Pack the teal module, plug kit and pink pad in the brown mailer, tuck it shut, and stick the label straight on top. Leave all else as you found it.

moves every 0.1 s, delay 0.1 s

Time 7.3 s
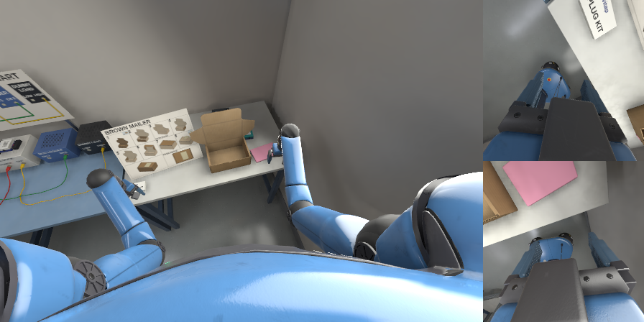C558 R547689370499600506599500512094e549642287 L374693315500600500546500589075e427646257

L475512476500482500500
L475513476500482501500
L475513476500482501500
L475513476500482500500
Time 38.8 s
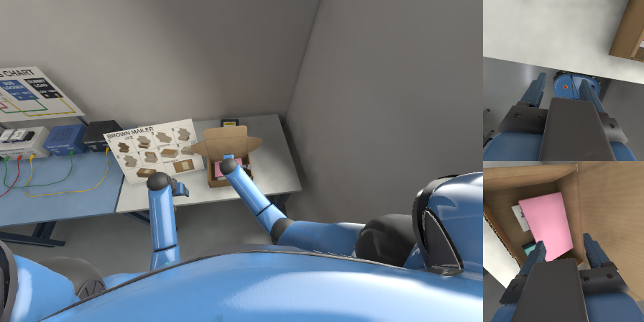C558 R482696370493582557491443581075e534645273 L425694324498599517599500512068e443649238

R500499500
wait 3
R500507497493500499500 L503495507497494496472
R501514495486500498500 L507490515494489492500
R501516496483500497500 L508487519493487490500
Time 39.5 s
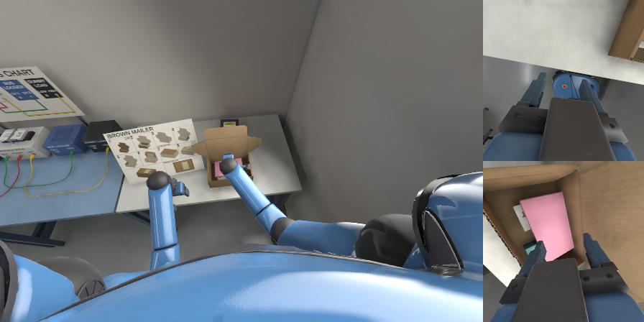C558 R482697370493584553490446584075e533645274 L425693326500599515599498515068e443649240

R501516496482500498500 L507488519492487490500
R500516494483500498500 L507487519493487491500
R501516492483500498500 L508486518494487491500
R502515491483500498500 L508486518497486490500
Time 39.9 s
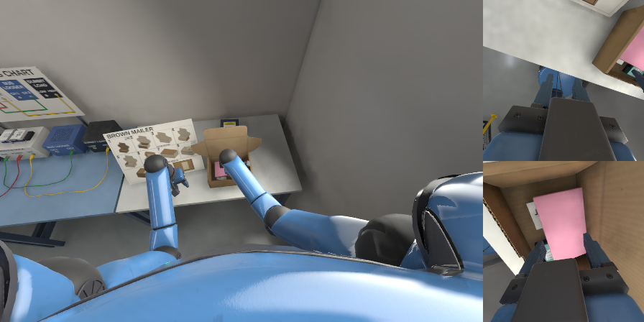C558 R482705367497595530489470595075e529641283 L429688333512599505593487535040e440648254

R501510492484500498500 L508487519499485490500
R501490495490500499500 L508487519499486490500
R500469498497500500465 L508487519499486489500
R501460498 L508487519499486489500
